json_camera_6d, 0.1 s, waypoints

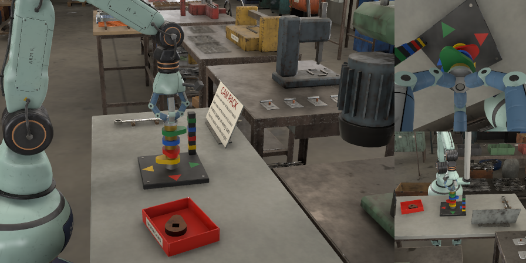R -78 -30 1325, 1 92 38, -77 25 -58, 14, tips 0 -15 131, 13 8 131, -13 7 131. Base. Camera 640, 0 -92 -38
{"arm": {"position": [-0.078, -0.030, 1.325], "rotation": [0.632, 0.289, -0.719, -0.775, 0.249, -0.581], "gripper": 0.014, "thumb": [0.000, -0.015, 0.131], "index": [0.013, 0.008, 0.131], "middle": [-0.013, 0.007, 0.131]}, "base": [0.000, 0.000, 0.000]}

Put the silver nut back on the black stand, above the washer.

{"arm": {"position": [-0.078, -0.030, 1.326], "rotation": [0.666, 0.278, -0.692, -0.746, 0.262, -0.612], "gripper": 0.020, "thumb": [0.000, -0.020, 0.131], "index": [0.016, 0.010, 0.131], "middle": [-0.017, 0.009, 0.131]}, "base": [0.000, 0.000, 0.000]}
